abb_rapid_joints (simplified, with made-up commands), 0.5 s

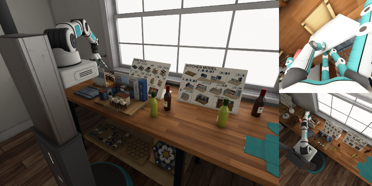R joints -40 76 39 5 69 -142, 594 475 188, -12 0 -99, -99 0 12, 3, tips 0 -10 147, 111 -36 130, 6 7 150, -6 7 147, -112 -36 130. Torso joints 867. Base. Camera -320 -733 614, 71 54 -45, 58 -81 -6
MoveAbsJ [-40.0,76.2,39.4,4.9,69.4,-142.0], v10, fine, tool0;
g_MoveTo 3.1;
Set_thumb [0.0,-10.3,146.6];
Set_index [111.5,-36.2,130.3];
Set_middle [5.8,6.8,149.6];
Set_ring [-6.2,7.1,147.0];
Set_little [-111.8,-36.2,129.8];
Set_torso [867.0];
Set_base [0.0,0.0,0.0];

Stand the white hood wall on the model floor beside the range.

MoveAbsJ [-40.0,74.2,40.7,4.9,70.0,-141.9], v40, fine, tool0;
g_MoveTo 15.0;
Set_thumb [0.0,15.7,128.1];
Set_index [100.4,-32.5,139.2];
Set_middle [-8.7,-11.9,130.0];
Set_ring [9.5,-13.5,129.3];
Set_little [-100.3,-32.5,139.1];
